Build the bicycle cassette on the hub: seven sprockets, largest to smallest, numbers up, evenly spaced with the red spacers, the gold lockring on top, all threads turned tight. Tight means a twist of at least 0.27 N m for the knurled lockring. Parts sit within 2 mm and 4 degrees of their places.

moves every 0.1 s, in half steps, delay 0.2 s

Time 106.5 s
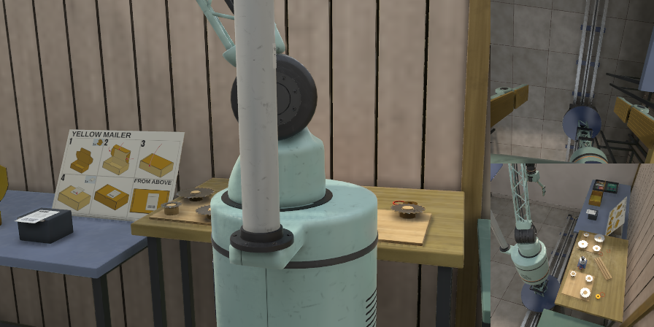C512 R345546500500600500538500593176e432381495

hold
B498500500
B493500500
B485500500
B477499500
B469499500
B462500500
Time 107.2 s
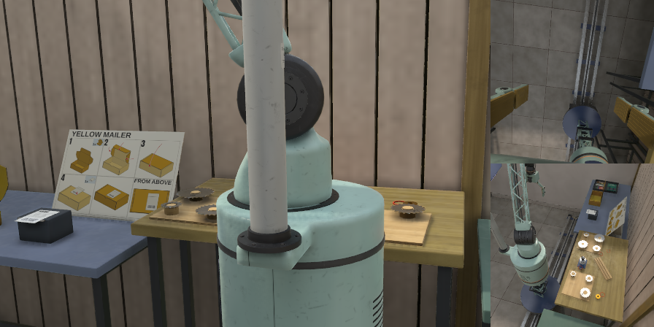C512 R350546498500600500538500593176e437381493

B457500500
B451499500
B446499500
B442499500
B439499501
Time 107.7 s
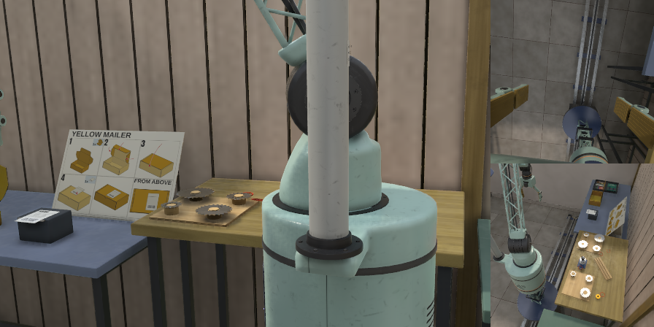C512 R373546489500600500538500593176e460381484

B436499500
B434499500
B433499500
B433499500
B433499500
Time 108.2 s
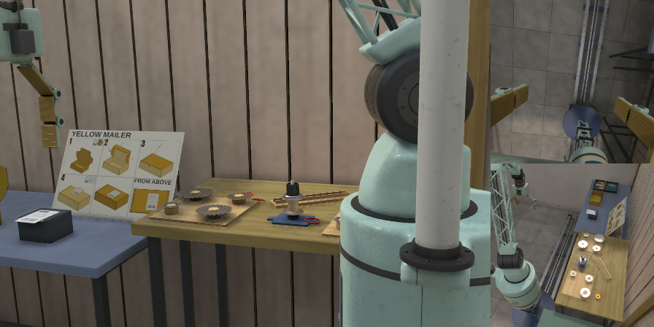C512 R406546476500600500538500593176e493381472

B435499501
B438499501
B441499500
B445499500
B450499500
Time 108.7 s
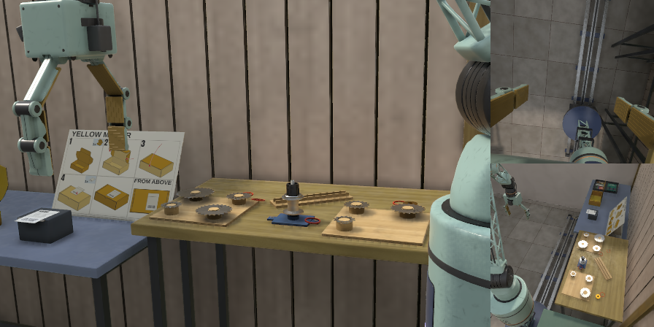C512 R436546464500600500538500593176e519381461

B456499500
B461500500
B468500500
B475499500
B483500500
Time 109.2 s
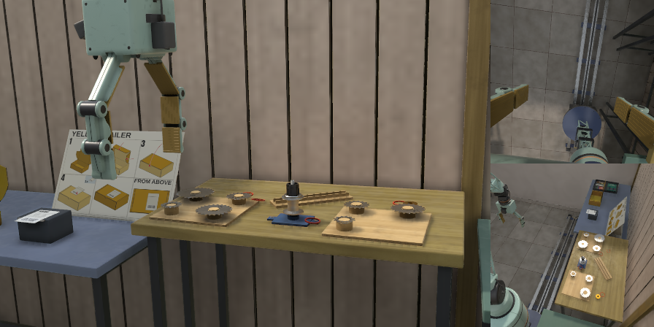C512 R459545455500600500538500593176e544381451

B490500500
hold
hold
hold
hold
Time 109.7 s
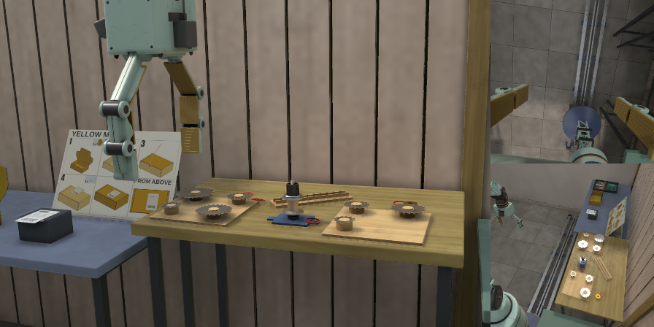C512 R465545453500600500538500593176e552381448

hold
hold
hold
R506502511500500500460
R514504526500500500460
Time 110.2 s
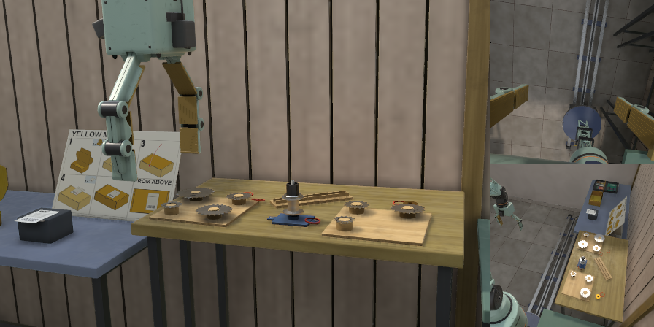C512 R465546453500600500538500593176e551381449

R527506550500500502460
R538508572500500502460
R548510588502500502460
R551510594502500500460
R553512597502500500460
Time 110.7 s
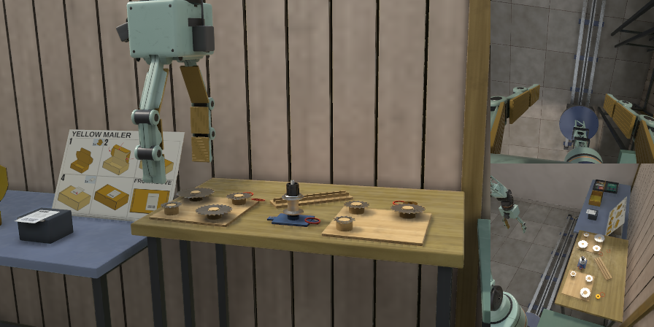C512 R473548468498600499537501593136e556379456

R554514599504500501460
R554512599504500501460
R555512597504500501460
R552512598506500499460
R553512597506500499460
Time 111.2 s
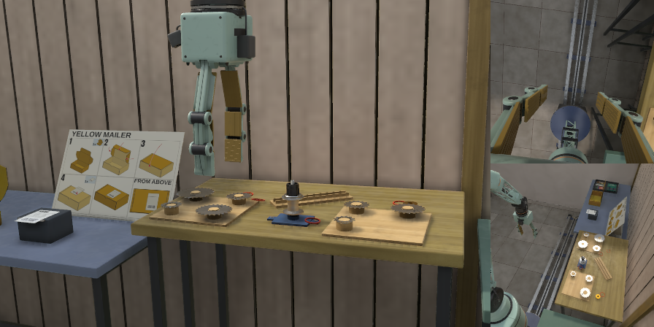C512 R486551492496600499537502593104e562378466

R553512597506500499473
R554514599
R553514597504500499500
R553512597504502501500
R554512599506502501500
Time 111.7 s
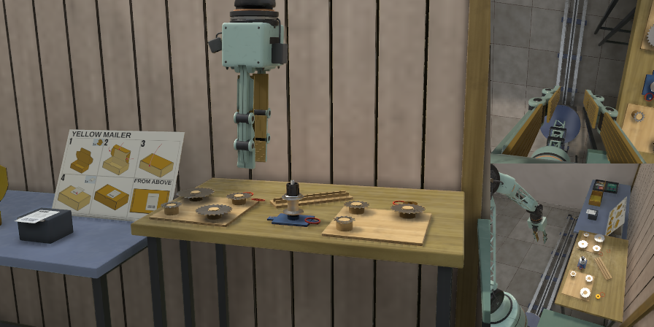C512 R500554518495600500537502593055e567378479

R552512598
R552512598506500499500
R552512598
R553514597
R552514598506500499500
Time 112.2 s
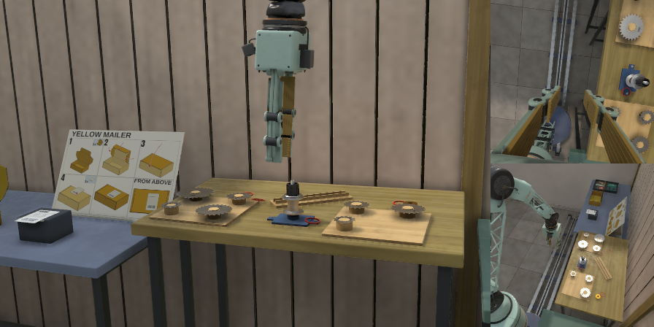C512 R515558544493600500537502593055e573379493

R552514598506500501500
R554512599
R554514599
R552518598504500499500
R548522590
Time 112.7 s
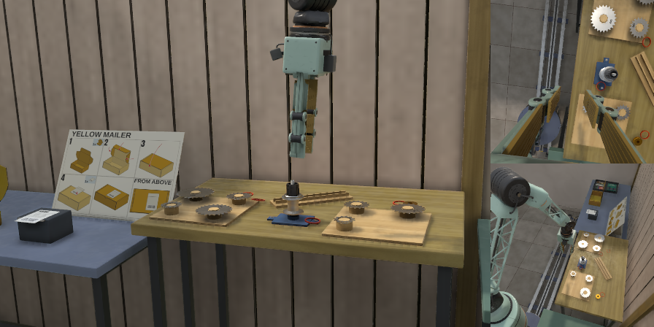C512 R531561573492600501537502593055e580385512

R543522581
R535522566
R529520551
R517514533
R511506520
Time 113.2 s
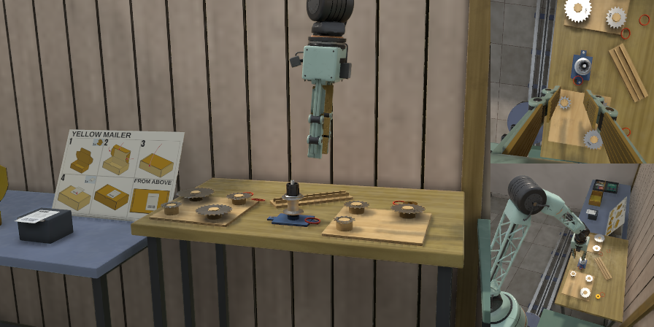C512 R541567592491600501537502593055e584390525

R505504509
hold
R498500500502500500500
hold
R500500500
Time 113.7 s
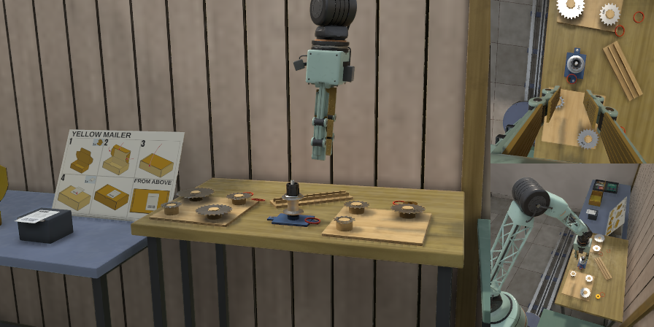C512 R543568596492600503537500593055e584392528

R500502500
R498510500
R496524501500502500500
R492546501500504500500
R490566501500506500500
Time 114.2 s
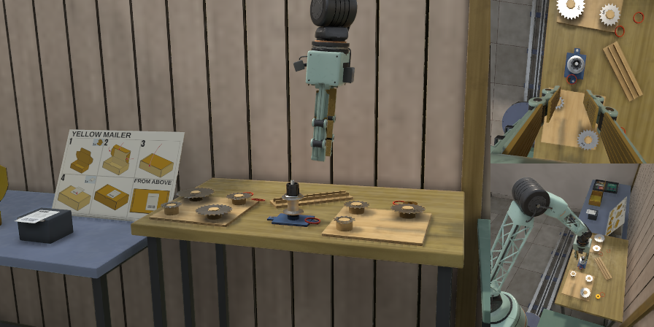C512 R543570596492600503537500593055e584392528

R488582502502506500500
R486592502502506500500
R488586500
R492574501500504500500
R496560499
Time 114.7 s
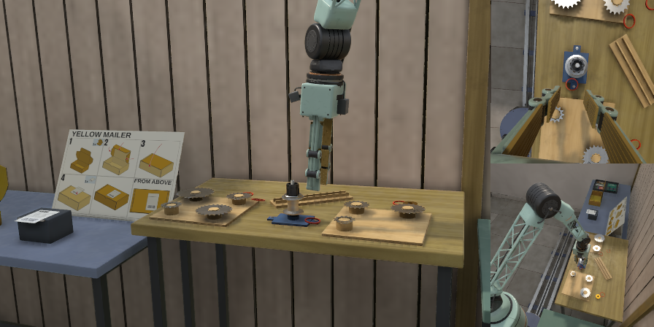C512 R540590596493600503542500591055e576403539

R498546502
R500530500
R500518500
R500510500
R500504500502500500500
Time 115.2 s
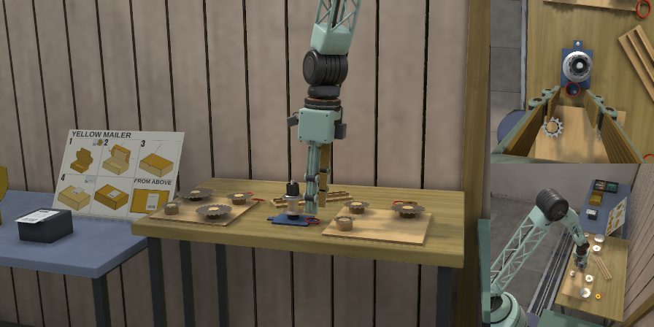C512 R539604596493600503543500590055e570413548

hold
hold
R500508500
R500518498500500498500
R496524501
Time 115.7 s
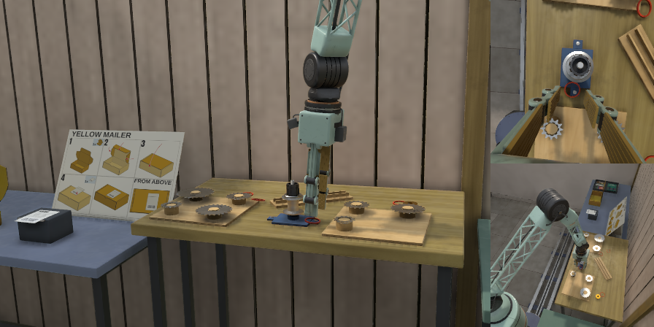C512 R539604596492600504543500590055e570414548

R492524503
R492520503
R493514503
R495504503500500500500
hold
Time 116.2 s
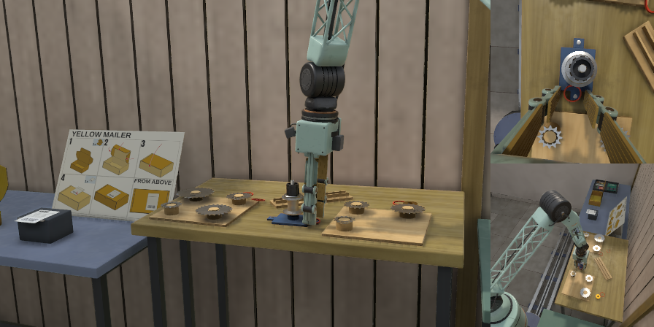C512 R537610596493600504543499590055e567418551

R500500500
R502500498500500500476
hold
R500500500
hold
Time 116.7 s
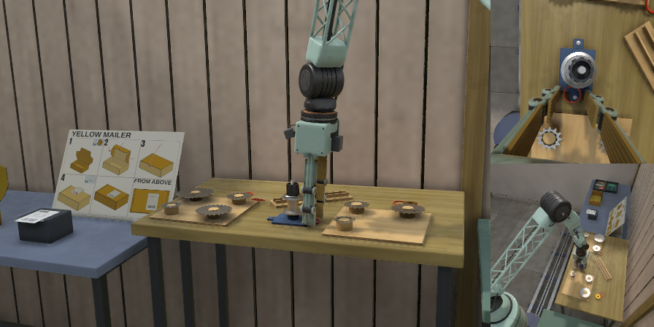C512 R537611597494600504543500590054e567419552

hold
hold
hold
hold
R498498502
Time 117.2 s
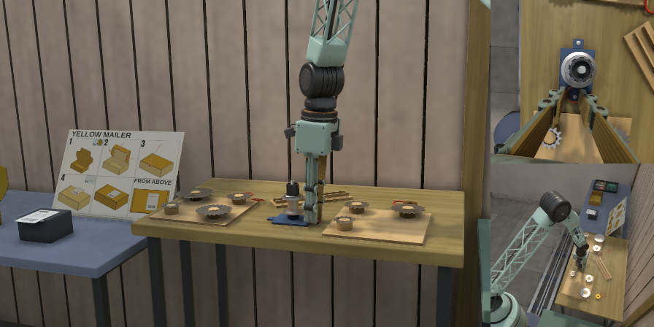C512 R537610597494600504543499590031e567418552

R499492504500500500525
R501488506
R503488507
R501494506
R500498502
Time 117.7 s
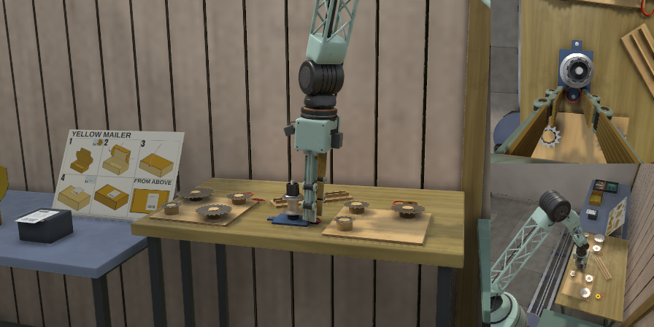C512 R538608598494600504543499590056e568417551

hold
hold
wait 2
R502508500500500502500
R502516500
R502516500
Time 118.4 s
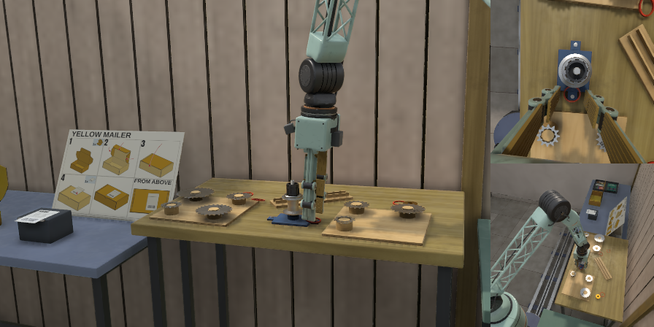C512 R537608598493600504543499590056e568417551

R500510498
hold
hold
hold
hold
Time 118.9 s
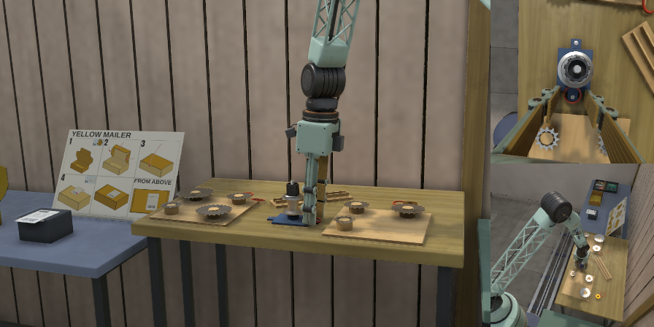C512 R538611598493600504543500590056e568419553

R500504500500500500475
hold
hold
hold
hold
hold
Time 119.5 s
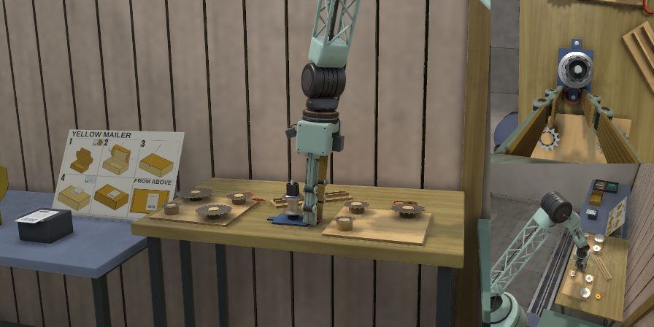C512 R538611598492600503543500590040e568419553

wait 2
R508496497
R515484496
R511454495
R504430503
R503424523497500495500
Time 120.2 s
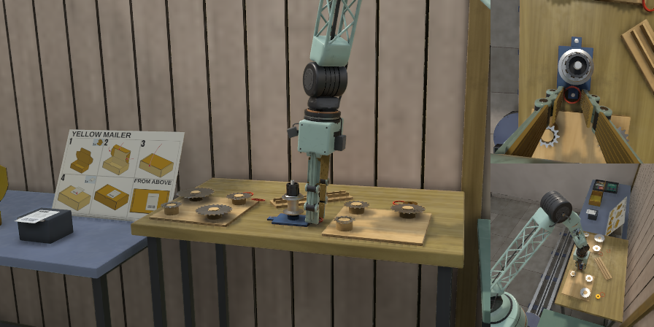C512 R539609597492600504543500590040e569417552

R507434551495500493500
R510460582495500493500
R514488601495500491500
R513528593497500492500
R510556568501500494500
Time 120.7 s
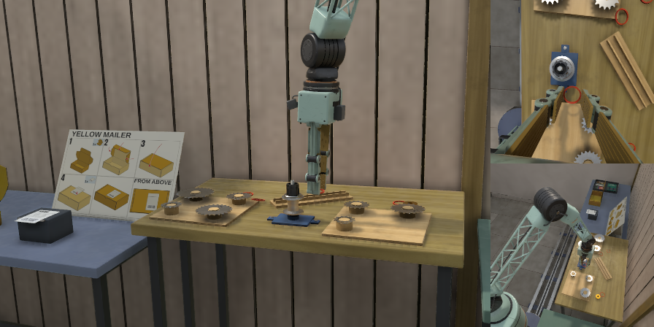C512 R542592610496600501543501590040e576413550

R505570537505500497500
R502570512
R500560500
R500546498504500501500
R500526500
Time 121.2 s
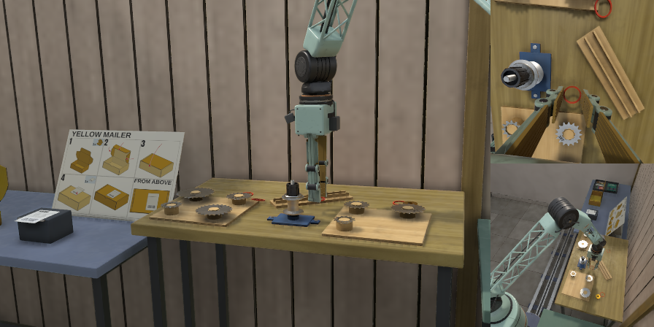C512 R543605622500600498543501590040e573425561

R500514500
R500506500
R500502500
hold
hold
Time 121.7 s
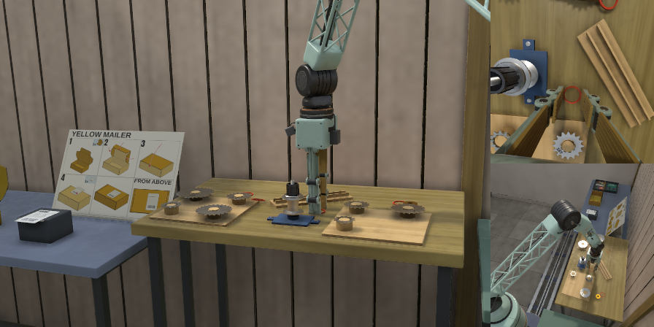C512 R543612622500600500543500590040e571429563

R500500500500500500515
hold
hold
hold
R500494500
R500482500
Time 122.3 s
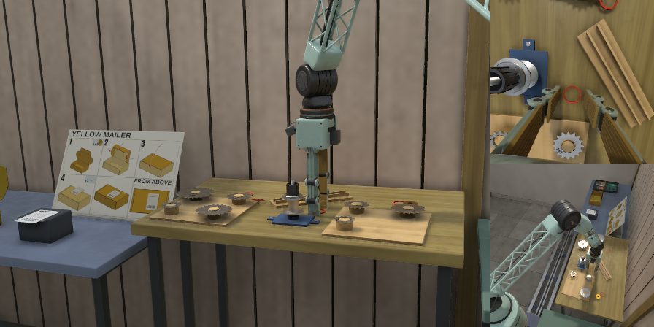C512 R543612622500600500543500590055e571429563

R495462503
R487438506500498500500
R466430513500494500500
R438438523500488500500
R416464534498486500540
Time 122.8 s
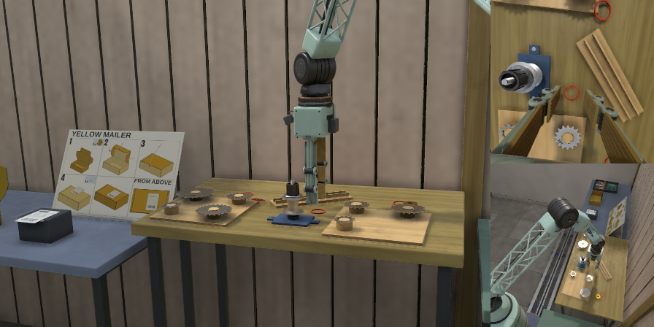C512 R541602623500600501542499591055e572424560

R404484539498484500540
R399496540500482500540
R397502540500482500540
R399502540502484502540
R401502542502484502539
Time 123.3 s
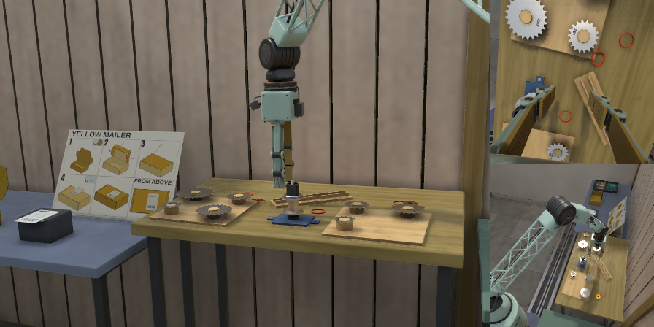C512 R515594633501600499528501596091e559431559

R399500542504482503500
R397502542504482503500
R399502540503482505500
R401504542503482505500
R401502542503484505500
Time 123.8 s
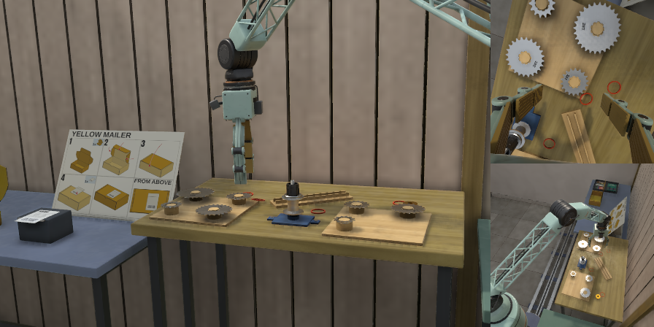C512 R491594644502600499513501599130e548445562

R397502540502484502500
R404506539502484502500
R412514536503486505500
R431524528503488505500
R455536520503492505500
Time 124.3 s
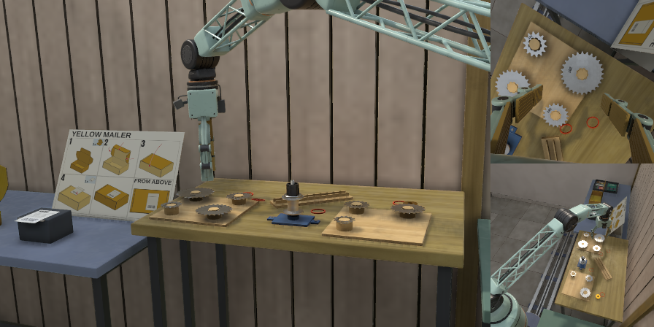C512 R465594654502600498498502600130e534471566

R476544513
R491534507504498503500
R496522501
R498510500502500502500
R500504500
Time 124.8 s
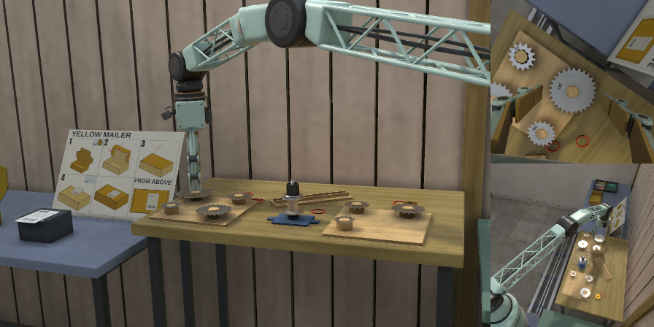C512 R456602658501600500493500600130e528491569

hold
hold
R498508502
R498516502500498500500
R498524502
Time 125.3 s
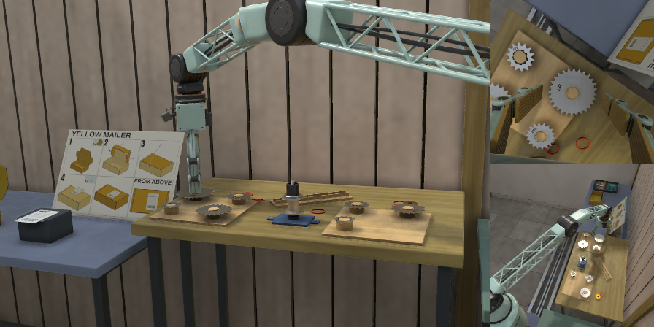C512 R456603658500600500493500600130e528490568

R500522500
R500516500
R500508500
hold
R500502500
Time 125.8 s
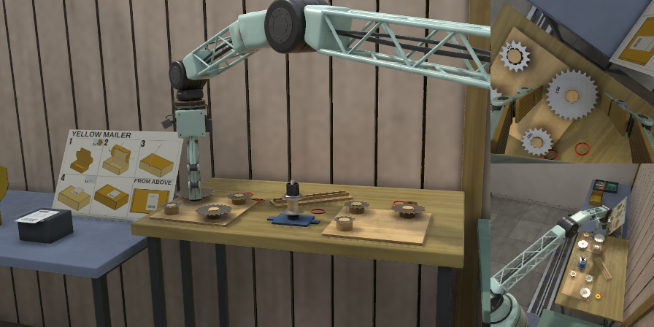C512 R456608658500600500492500600130e528494569

hold
R500500500500500500471
hold
hold
hold
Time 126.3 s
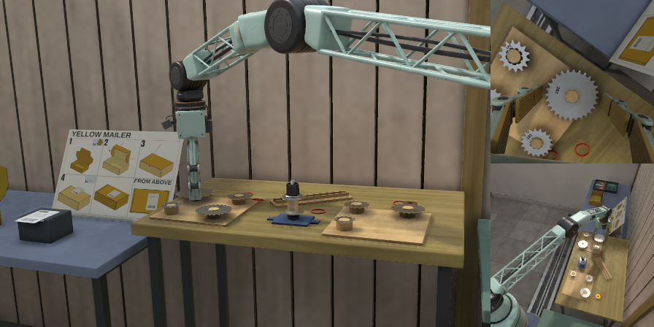C512 R456608658500600500492500600130e528494569

hold
hold
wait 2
R500490498
R505474497
R514450490
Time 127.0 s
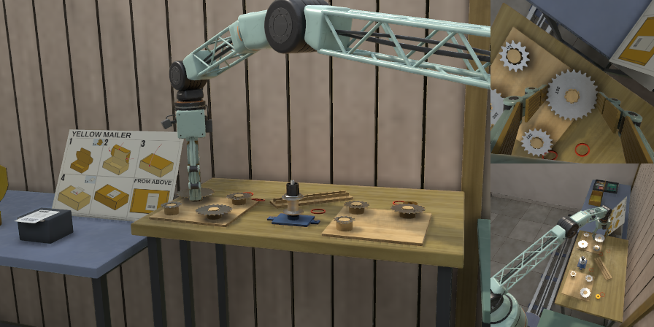C512 R456608658500600500492500600109e528494569

R527436480500502500500
R543442466500504500500
R559458454498504500500
R570474445498506500500
R578478438496506497500
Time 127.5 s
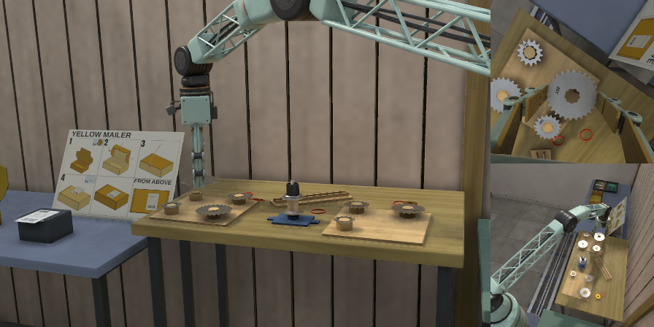C512 R462596654499600501494499600109e532473565

R582480435497506495500
R582482437495508495500
R582482437494508497500
R582482435494506497500
R582482435495506495500
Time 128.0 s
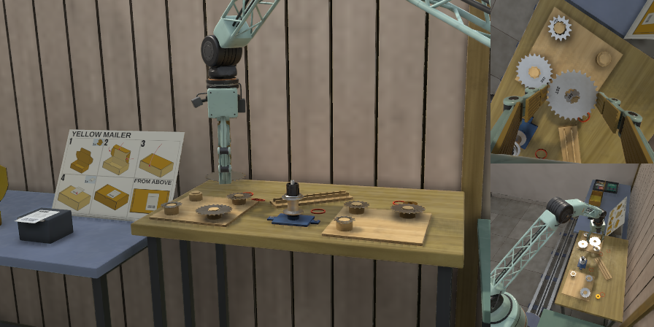C512 R484590636498600502500498600109e546437555

R582482437497506495500
R582484437495506495500
R582482437494506497500
R577484440496506497500
R573486444497506495500
